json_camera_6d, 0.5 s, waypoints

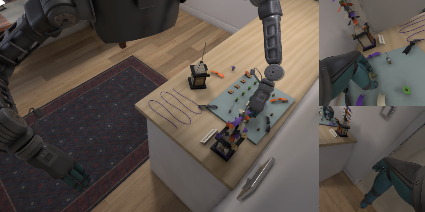R -263 198 600, -1 62 78, 90 34 -26, 96, tips 15 -12 123, 21 106 124, 4 106 125, -13 107 122. L 420 35 974, -9 58 81, 46 -69 55, 20, tips 15 -22 124, 15 -71 126, 6 -44 75, -10 -40 66. Base. Camera 1612, 1 -62 -79
{"right": {"position": [-0.263, 0.198, 0.600], "rotation": [0.429, -0.702, 0.568, 0.903, 0.341, -0.261], "gripper": 0.096, "thumb": [0.015, -0.012, 0.123], "index": [0.021, 0.106, 0.124], "middle": [0.004, 0.106, 0.125], "ring": [-0.013, 0.107, 0.122]}, "left": {"position": [0.420, 0.035, 0.974], "rotation": [-0.880, -0.427, 0.206, 0.465, -0.691, 0.554], "gripper": 0.020, "thumb": [0.015, -0.022, 0.124], "index": [0.015, -0.071, 0.126], "middle": [0.006, -0.044, 0.075], "ring": [-0.010, -0.040, 0.066]}, "base": [0.000, 0.000, 0.000]}

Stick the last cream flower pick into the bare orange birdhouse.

{"right": {"position": [-0.263, 0.198, 0.600], "rotation": [0.429, -0.703, 0.568, 0.903, 0.341, -0.261], "gripper": 0.096, "thumb": [0.015, -0.012, 0.123], "index": [0.021, 0.106, 0.124], "middle": [0.004, 0.106, 0.125], "ring": [-0.013, 0.107, 0.122]}, "left": {"position": [0.420, 0.036, 0.975], "rotation": [-0.880, -0.427, 0.206, 0.465, -0.691, 0.553], "gripper": 0.014, "thumb": [0.015, -0.026, 0.124], "index": [0.014, -0.066, 0.125], "middle": [0.006, -0.044, 0.074], "ring": [-0.010, -0.040, 0.066]}, "base": [0.000, 0.000, 0.000]}
